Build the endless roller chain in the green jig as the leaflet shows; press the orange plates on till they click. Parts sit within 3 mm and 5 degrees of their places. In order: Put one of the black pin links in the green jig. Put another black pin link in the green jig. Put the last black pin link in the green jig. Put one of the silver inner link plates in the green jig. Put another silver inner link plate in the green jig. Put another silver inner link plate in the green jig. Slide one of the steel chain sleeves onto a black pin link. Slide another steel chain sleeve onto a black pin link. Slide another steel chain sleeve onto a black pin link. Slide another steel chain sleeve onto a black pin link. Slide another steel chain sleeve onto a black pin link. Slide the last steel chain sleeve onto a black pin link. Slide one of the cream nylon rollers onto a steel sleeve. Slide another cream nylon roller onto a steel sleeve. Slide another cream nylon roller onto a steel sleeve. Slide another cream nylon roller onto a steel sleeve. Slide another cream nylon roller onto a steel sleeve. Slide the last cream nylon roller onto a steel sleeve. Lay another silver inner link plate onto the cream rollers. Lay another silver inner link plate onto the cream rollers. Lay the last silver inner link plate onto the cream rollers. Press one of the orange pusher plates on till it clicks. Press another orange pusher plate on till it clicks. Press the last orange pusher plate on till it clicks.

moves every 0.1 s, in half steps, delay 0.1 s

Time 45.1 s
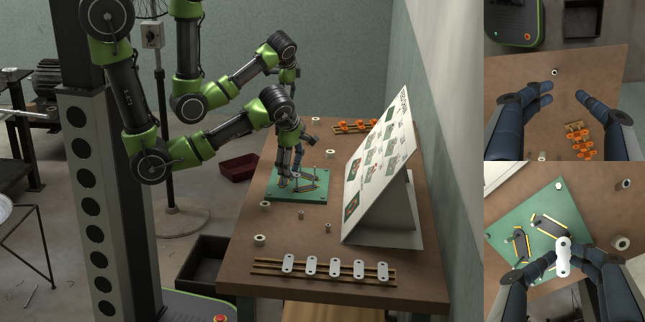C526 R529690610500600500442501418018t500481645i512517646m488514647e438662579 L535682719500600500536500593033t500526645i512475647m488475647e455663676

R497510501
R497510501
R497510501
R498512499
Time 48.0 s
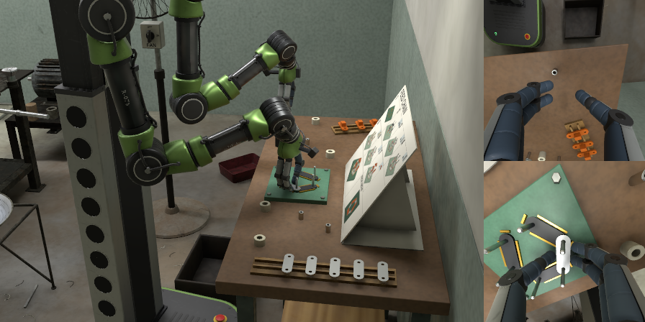C526 R529698610500600500442500418025t500477645i512520646m488518647e436663579 L535682719500600500536500593033t500526645i512475647m488475647e455663676

R498470499i500503500
R497450498m500502499
R495436492500502500500
R494438468500508500500
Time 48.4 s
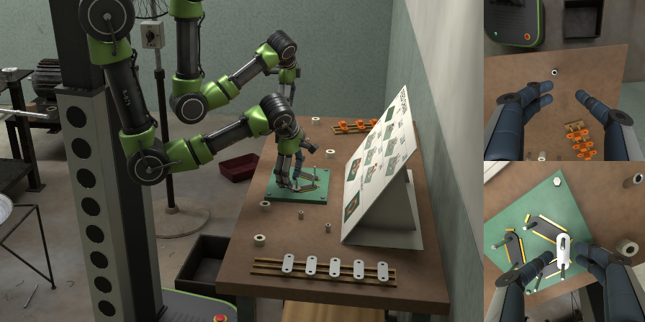C526 R529692610500600500442501418033t500475645i512524646m488524647e438662579 L535682719500600500536500593033t500526645i512475647m488475647e455663676

R493452436500516500500
R489476401499526502500
R487494378500532500500
R484504364499538502500
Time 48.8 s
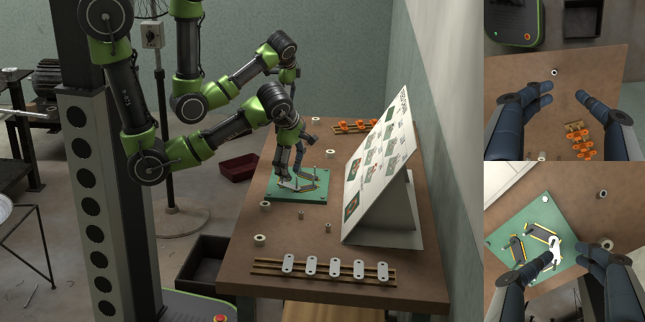C526 R528685599500600500434501425033t500475645i512524646m488524646e436663577 L535682719500600500536500593033t500526645i512475647m488475647e455663676

R484508360500540500500
R485508358497542501500
R485510358498544499500
R485508358497544501500
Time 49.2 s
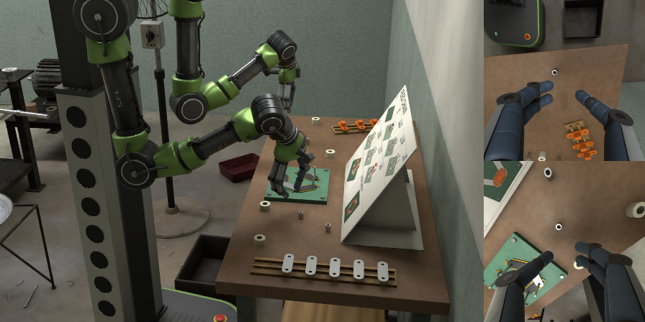C526 R525686575500600501418501442033t500475645i512524646m488524646e431663575 L534682719500600500536500593033t500526645i512475647m488475647e455663676

R484508360497544501500
R484508360497544501500
R484510360498542499500
R486508361498540499500
